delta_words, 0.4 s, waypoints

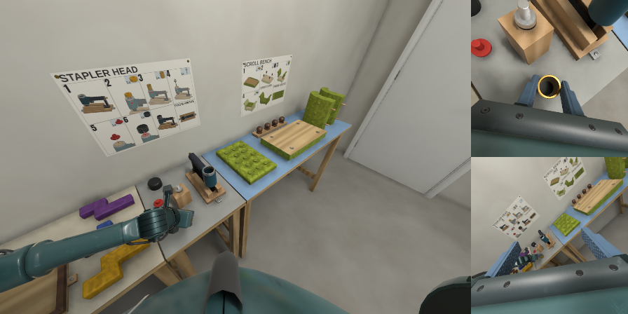R 346 76 75, -41 30 86, 87 41 27, 110. L -188 542 315, 7 80 59, 99 1 -13, 39. Base. Head -3 40. Camera 591, 0 64 77, 100 0 0

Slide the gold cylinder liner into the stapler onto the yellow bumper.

L right 51 up 136 away 59 cw 4 tipright 1 close 10
